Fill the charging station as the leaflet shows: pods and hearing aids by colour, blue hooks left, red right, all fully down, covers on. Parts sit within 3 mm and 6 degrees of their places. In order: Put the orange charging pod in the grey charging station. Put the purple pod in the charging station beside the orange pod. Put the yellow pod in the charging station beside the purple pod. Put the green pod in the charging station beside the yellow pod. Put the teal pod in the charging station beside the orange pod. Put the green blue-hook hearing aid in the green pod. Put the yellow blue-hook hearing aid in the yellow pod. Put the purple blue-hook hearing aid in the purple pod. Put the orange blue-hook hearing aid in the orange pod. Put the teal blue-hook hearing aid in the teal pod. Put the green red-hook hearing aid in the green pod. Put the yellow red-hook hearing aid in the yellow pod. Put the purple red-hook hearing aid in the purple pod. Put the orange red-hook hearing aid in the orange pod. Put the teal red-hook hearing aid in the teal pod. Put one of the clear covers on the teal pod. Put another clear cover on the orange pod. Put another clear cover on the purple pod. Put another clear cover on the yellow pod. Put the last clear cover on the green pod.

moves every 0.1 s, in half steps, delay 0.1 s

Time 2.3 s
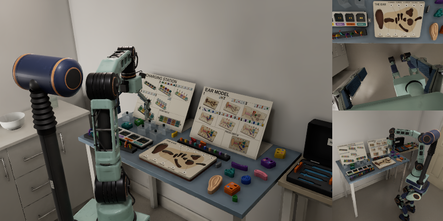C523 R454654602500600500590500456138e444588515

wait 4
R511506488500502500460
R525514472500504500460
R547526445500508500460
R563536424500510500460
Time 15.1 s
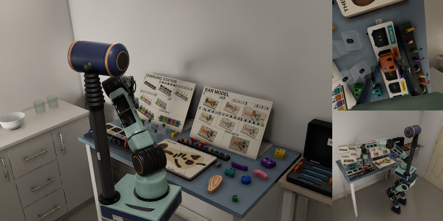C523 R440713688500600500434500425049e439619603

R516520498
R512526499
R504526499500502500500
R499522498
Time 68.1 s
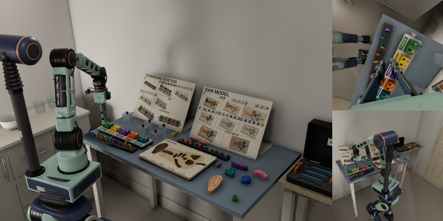C523 R402701695499600501493499600018e383590621

R509512452499392498500
R508530456498404501500
R508542469498428501500
R503546482500458500500
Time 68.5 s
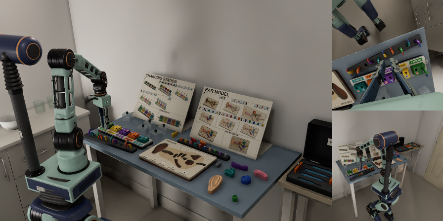C523 R404705685500600500426500567018e383588613

R500536494500482500500
R499522498
R500510500
hold
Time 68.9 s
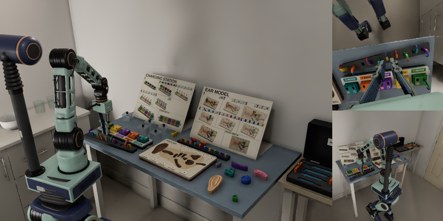C523 R404712684500600500418500557018e384589616

hold
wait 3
R501518502
R501536502e495506526
R501536502e495508526
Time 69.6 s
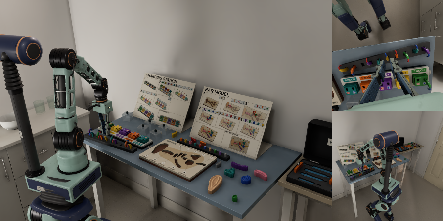C523 R404714684499600500418500557018e384590619

R500524500
R502512499
R500504500
hold
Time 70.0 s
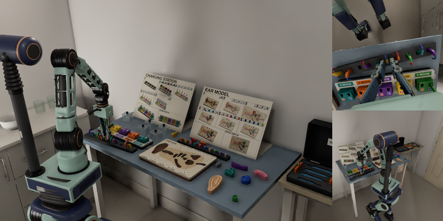C523 R405719684500600500418500557018e384590622

hold
R500500500499500498482
hold
R500500500500500500500
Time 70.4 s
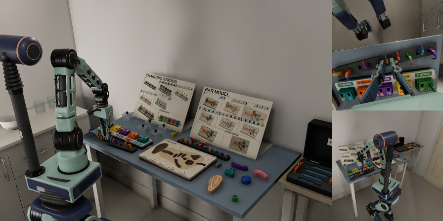C523 R404719684500600500418500558013e384590622

hold
hold
hold
R500498500
R500484500
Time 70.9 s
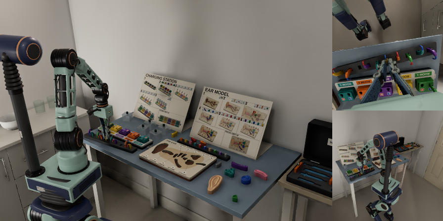C523 R405719684500600500418500558008e384590622

R499464502500504500500
R500446508500524500500
R502442514500548500500
R505462524500576500500
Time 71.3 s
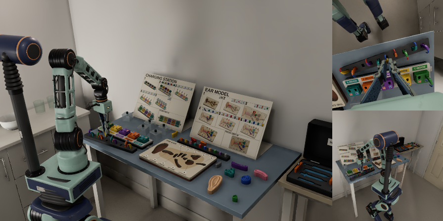C523 R405710685500600500426500567008e383589617

R507486533498602501500
R509500537498612501500
R506502536500614500500
R506500536502614499500
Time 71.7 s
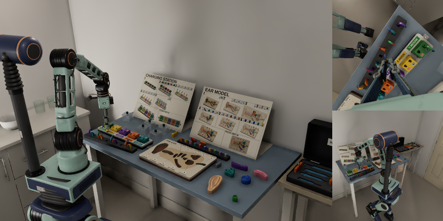C523 R406707693500600499504501600008e383590622

R509500537502614499500
R509500537502614499500
R508500535500614500500
R506500536500614500500e483512536
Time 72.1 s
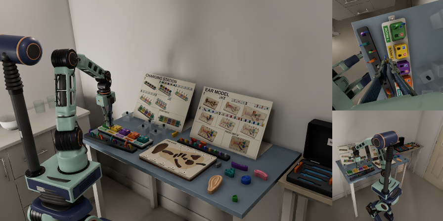C523 R408707700500600500571500571008e382592628

R506500536502614499500e479514537
R506500536502614499500
R508500535502614499500
R507502531501600502500
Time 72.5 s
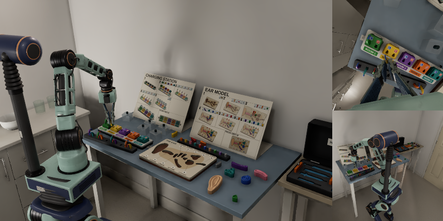C523 R409707708500600500600500492008e378595636

R503502526501584502500
R503504518500562500500
R501506512502540499500
R502506508502522499500
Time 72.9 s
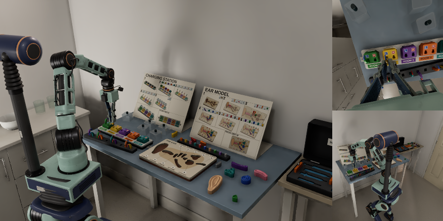C523 R410707713500600500580500439008e376598642

R501504504500510500500
R501502502
hold
hold
hold
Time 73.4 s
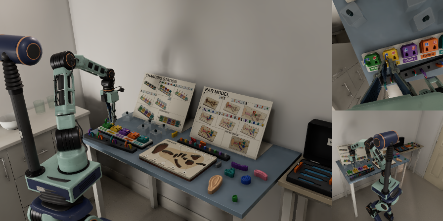C523 R410708714500600500575500434008e375599643

hold
R499510498
R499518496501500502500
R499520498
R500518500
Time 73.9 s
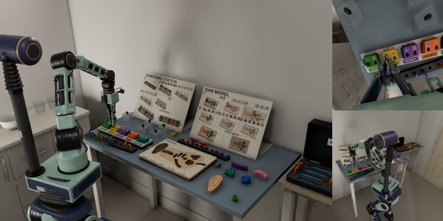C523 R410711713499600500575501434008e376599644

R500518500
R500514500
hold
R500506500
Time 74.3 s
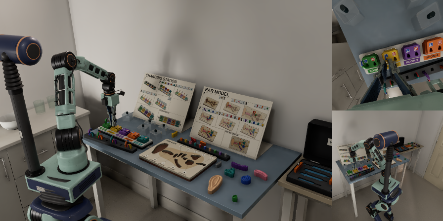C523 R410713713499600501575501434008e376600645

hold
hold
R500506500498500501510
hold
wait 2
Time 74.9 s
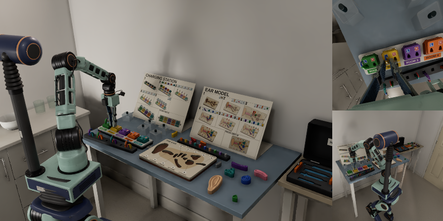C523 R410714713499600500575501434018e376600646

R500490500
R500478500
R493460498
R479438493e488480464
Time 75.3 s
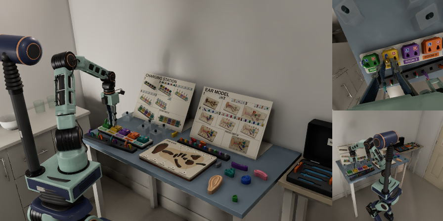C523 R410709713499600500575501434018e376599643

R451438487500496500500
R412462477500492500500
R390490471499488498500
R383506469499488498500
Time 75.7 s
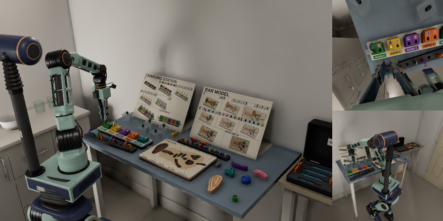C523 R396701709499600501578501437018e373595635

R397520473498490499500
R424536480498494501500
R452542487498496501500
R476538495
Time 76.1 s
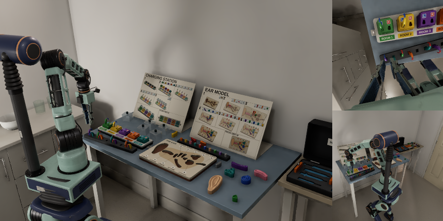C523 R376706704501600500581499442018e369593628

R489526499501498502500
R498516501
hold
hold
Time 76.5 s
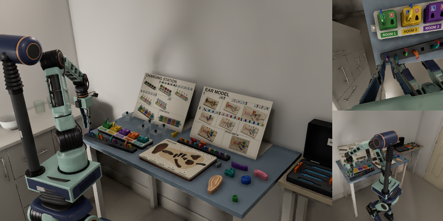C523 R374711704500600500582500443018e367594630

R499500498
hold
hold
hold
R500508500
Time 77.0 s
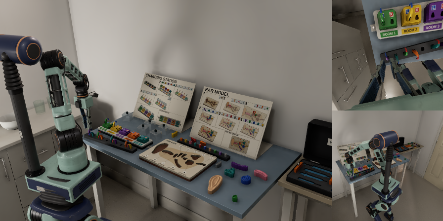C523 R374711704500600500582500443018e367594630

R500518500
R500530500
R500534500
R500526500
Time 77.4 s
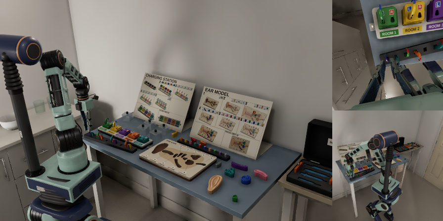C523 R374717704500600500582500443018e366595633

R500514500
hold
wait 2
R500500500500500500482
hold
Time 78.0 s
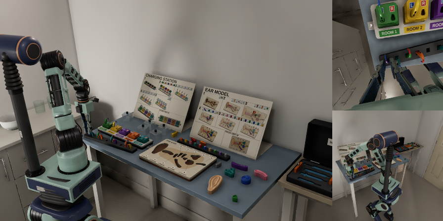C523 R374719703500600500582500443018e366596634

hold
hold
hold
hold
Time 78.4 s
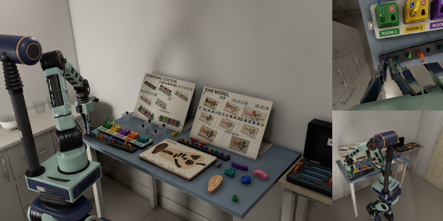C523 R374719703500600500582500443008e366596634

R502490499
R502474499
R510450499
R529428498500502500500
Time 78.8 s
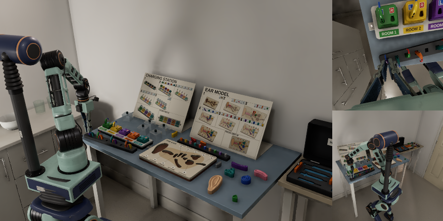C523 R375715703500600500582500443008e367594631

R565432496500506500500
R606462493498508501500
R629488494498508501500e520504513
R635500492499510498500
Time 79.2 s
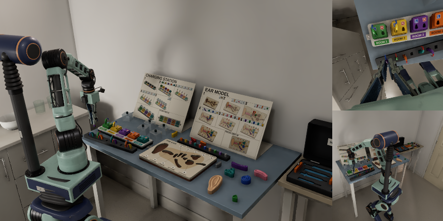C523 R392704702499600500580501439008e373592628

R627504493499508498500
R617508494499508498500
R590514495
R557518496501504498500
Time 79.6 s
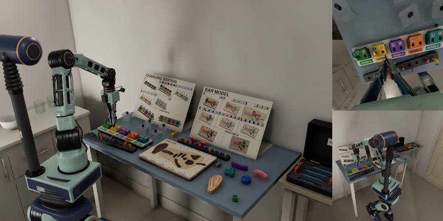C523 R416704701499600499576500435008e378594634

R529518498
R512512499
R504508501
R500504500
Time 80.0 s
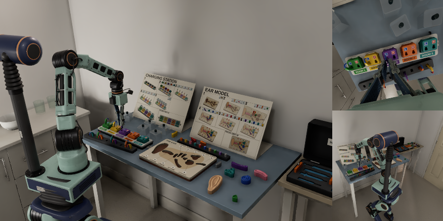C523 R424708701500600500575500434008e380596637

hold
hold
hold
hold
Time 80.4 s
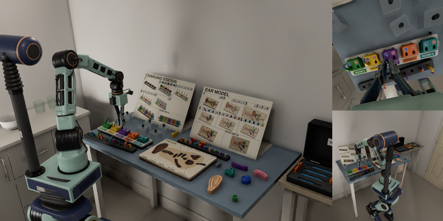C523 R424708701500600500575500434008e380596638

R498508501
R496516499499500502500
R498520499
R500518500
R500516500
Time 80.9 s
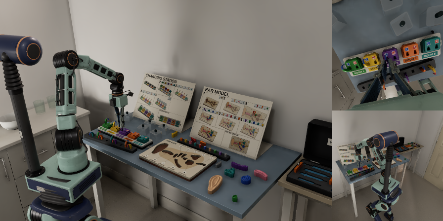C523 R424711701499600499575500434008e380597639

R500512500
R500506500
R500504500
hold
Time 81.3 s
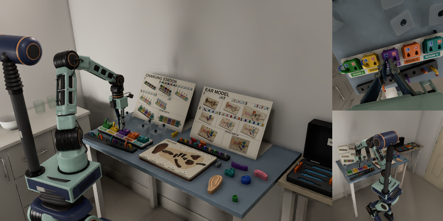C523 R424713700499600499575500434008e380597641

hold
R500504500500500500510
hold
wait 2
R500490500
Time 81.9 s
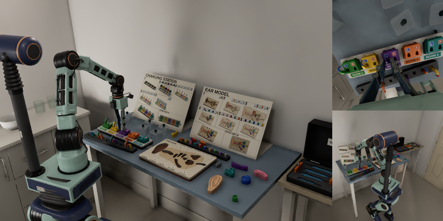C523 R424714700499600499575500434018e380598641

R500474500
R501446496
R503416489
R509416458500496500500
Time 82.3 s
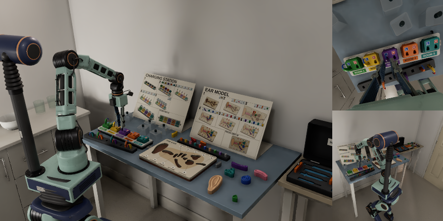C523 R424708700499600500575500434018e380596637

R521446413500492500500
R530482379500490500500
R533504368500490500500
R527528384498490499500
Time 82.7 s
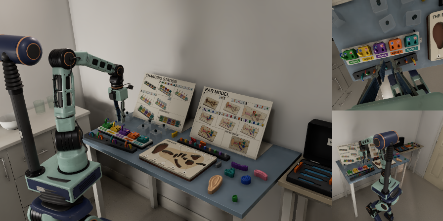C523 R428696684499600501578501437018e383589617

R520556411498492499500
R513568444
R508558471498498499500
R503540489
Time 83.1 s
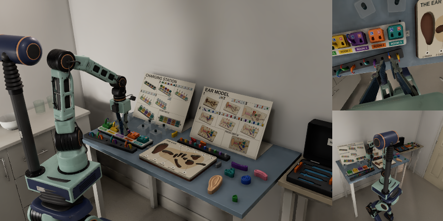C523 R433706664500600501581501442018e385588607

R499522498
R500510500500500500500
hold
hold
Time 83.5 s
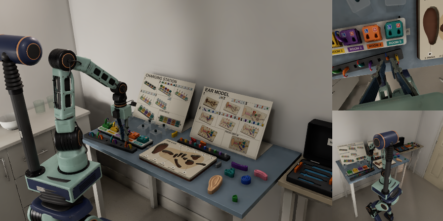C523 R433711662500600500582500442018e385588611

hold
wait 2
R500518500
R500536500
R502538499e496506543
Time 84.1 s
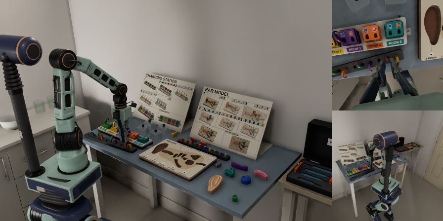C523 R433714662500600500582500442018e385588612

R502526499
R500514500
hold
hold
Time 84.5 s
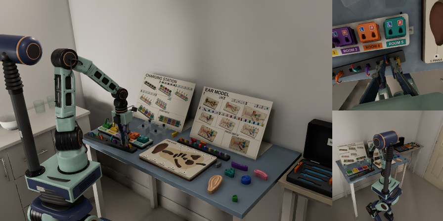C523 R433719662500600500582500442018e385590619

hold
R500500500500500500482
hold
hold
hold
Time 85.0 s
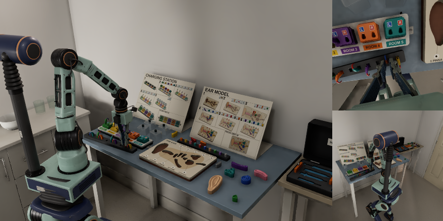C523 R433719662500600500582500442009e385590619

hold
hold
R500492500
R500480500
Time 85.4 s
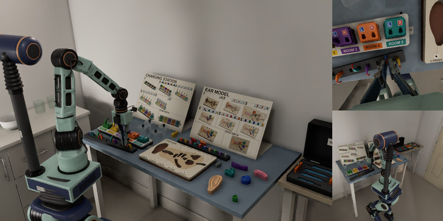C523 R433719662500600500582500442008e385590619

R500460508
R503440518500502500500
R509442545498506501500
R517468582498510501500
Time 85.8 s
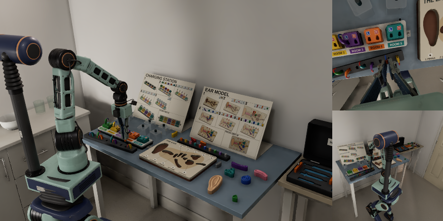C523 R434709665500600501581500441008e385588613

R520494598498512501500
R516504585501512502500
R511506561
R508508541504506499500
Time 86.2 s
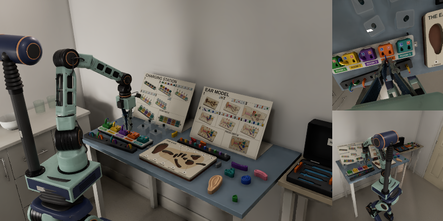C523 R437707684499600499576500435008e384592629

R505506524
R503504510
R501504504500500500500
hold
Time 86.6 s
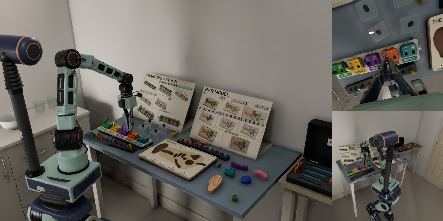C523 R438708688500600500575500433008e384595635

hold
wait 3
R500508500
R499518498
R500522500498500499500
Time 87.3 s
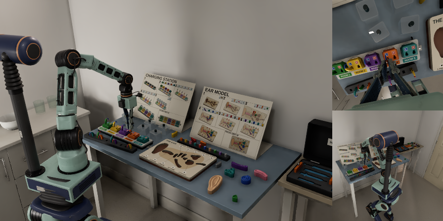C523 R438709688500600500575500433008e384595635

R500520500
R500516500
R500512500
R500506500
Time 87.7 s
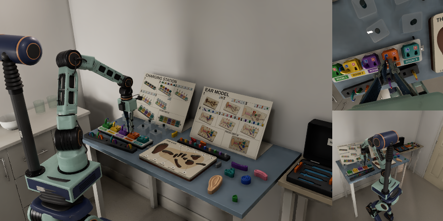C523 R438713688501600499575499433008e384596638

hold
hold
R500504500500500500510
hold
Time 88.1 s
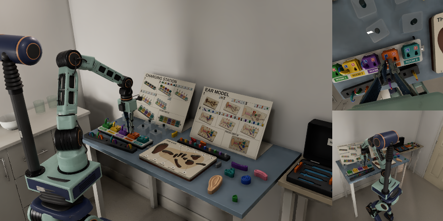C523 R438714688501600499575499433011e384596638

hold
hold
R500490500
R500476500
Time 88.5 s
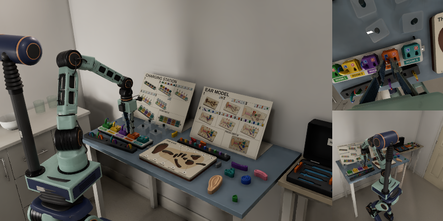C523 R438713688501600499575499433018e384596638

R494456502500490500500
R485436504500474500500
R469440507501446502500
R450466508501418502500
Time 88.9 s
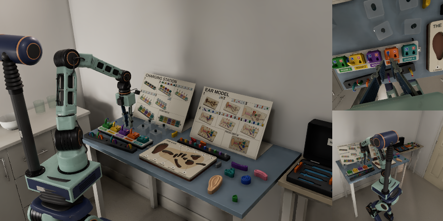C523 R434702689500600500587499451018e383592629

R439490511498400501500
R435498514498394501500e489494482
R437502514501394502500
R437502512501396502500
